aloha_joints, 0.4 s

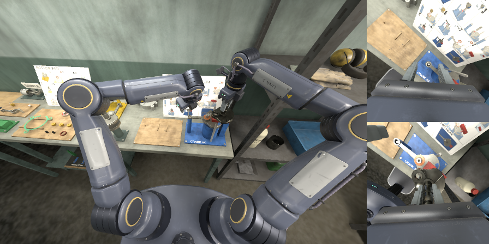R joints 23 34 63 81 134 -93 -4, 486 -165 585, 4 2 -100, 69 -73 1, 23. L joints -1 42 56 90 111 -81 106, 505 17 552, 40 8 -91, 57 -80 18, 53. Torso joints 553. Base. Head 4 51. Camera 50 4 996, 63 4 -78, 7 -100 0
[-0.019, 0.727, 0.969, 1.571, 1.935, -1.417, 1.851, 0.49, 0.400, 0.590, 1.096, 1.414, 2.339, -1.624, -0.071, 0.21, 0.553, 0.000, 0.000, 0.000, 0.070, 0.889]

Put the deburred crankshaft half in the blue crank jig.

[0.242, 0.559, 1.051, 1.837, 1.875, -1.187, 1.614, 0.49, 0.268, 0.706, 1.039, 1.297, 2.268, -1.641, -0.058, 0.00, 0.554, 0.000, 0.000, 0.000, 0.070, 0.889]
